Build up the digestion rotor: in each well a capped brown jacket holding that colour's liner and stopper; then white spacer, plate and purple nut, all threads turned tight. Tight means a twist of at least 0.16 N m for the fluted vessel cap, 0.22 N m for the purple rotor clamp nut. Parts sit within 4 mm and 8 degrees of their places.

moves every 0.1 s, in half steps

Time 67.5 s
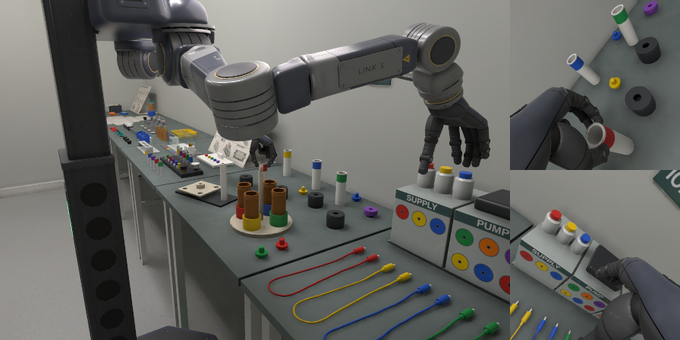C517 R590545410500600500586500551096t515488623i521606624m504606625r487607622l472604602e496511375 L506588564500600500401500487026t515473624i524432625m506431625r490460564l479461558e428496604

L499500502t501482495i499509498m500512496r500500497l501500497
Lr500500497
Ll501499498
Lt500488497i499505499m499508498r500500497l500500498
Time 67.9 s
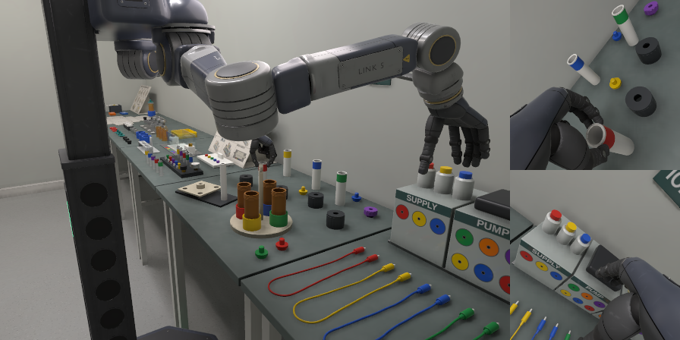C517 R590545410500600500586500551096t515488623i521606624m504606625r487607622l472604602e496511375 L507588564500600500401500486025t515473624i524433624m507432624r490460561l479460555e428496605

L497500500i499504499l500500498
Lr500499497l500500498
Ll500499498
hold
Lt500488497r500499498l500499499
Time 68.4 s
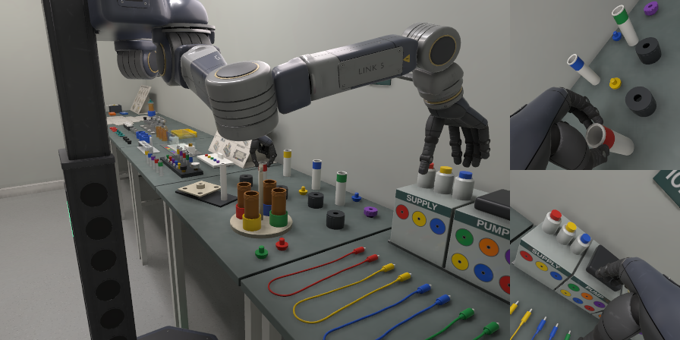C517 R590545410500600500586500551096t515488623i521606624m504606625r487607622l472604602e496511375 L507588564500600500401500487025t515473624i523433625m506432625r490459557l479459552e428496605

hold
L496488499
L495464496t499488497r499498499l500499500
L496436489e500442497
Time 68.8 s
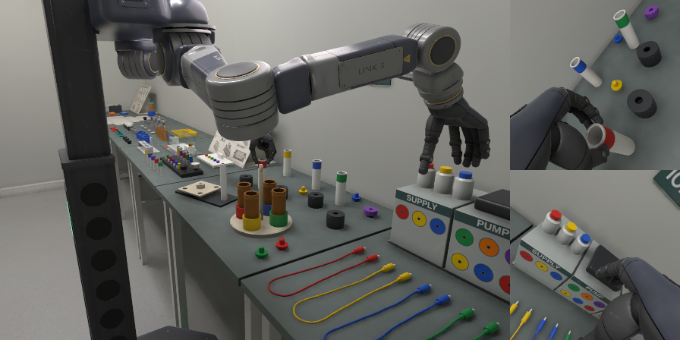C517 R590545411500600500586500551096t515488623i521606624m504606625r487607622l472604602e496511375 L506583564500600500401500486026t515473624i523433625m506432625r490457556l478458551e428494605

L491416478e502424491
L489410462t500487496i500505499e505424486
L486414449500498500500t501485496i500506499m500509497
L483422437t501482495i499507498m500511496e510474490
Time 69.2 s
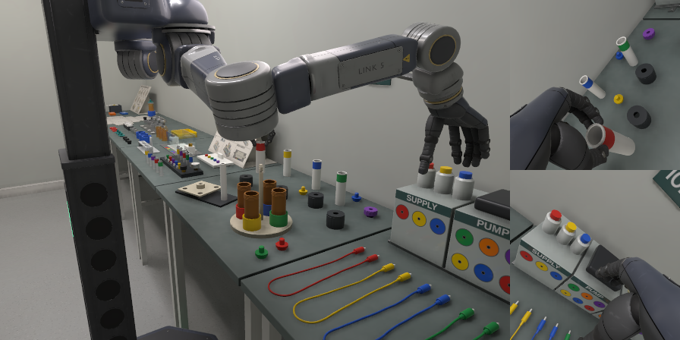C517 R590545410500600500586500551096t515488623i521606624m504606625r487607622l472604602e496511375 L504564555500600500401500485025t514473624i524433625m506432625r490457556l478458551e428479602

L480432427500498500500e522496491
L478442420500496500500t501481495i499508498m500512496e536512492
L477448417e552508484
L476456412500498500500e569494472
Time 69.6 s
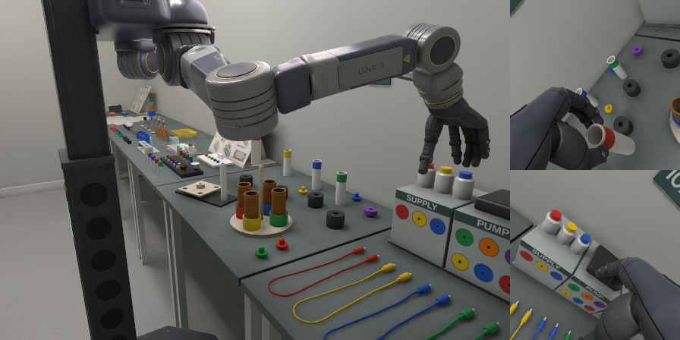C517 R590545410500600500586500551096t515488623i521606624m504606625r487607622l472604602e496511375 L500553539500600500401500484025t514473624i524433625m506432625r490457556l478458551e435479600

L476464409500498500500e581480456
L476474406500496500500
L474486405
L474502405500498500500
